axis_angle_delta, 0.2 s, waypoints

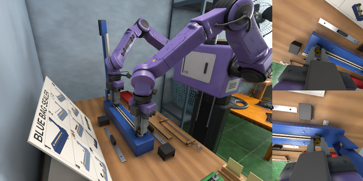R 548 -155 893, 0 0 -100, 29 -96 0, 22. L 547 119 892, 0 0 -100, 29 -96 0, 22. Base. Camera 788 493 1231, -46 -81 -37, -87 49 3

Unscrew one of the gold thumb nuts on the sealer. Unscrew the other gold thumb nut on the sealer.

right position: 0.0 0.0 0.0; rotation: -0.01 0.01 1.00 34.5; gripper: 1.4
left position: 0.0 0.0 0.0; rotation: 0.00 0.00 1.00 34.5; gripper: 1.4
base: 0.0 0.0 0.0
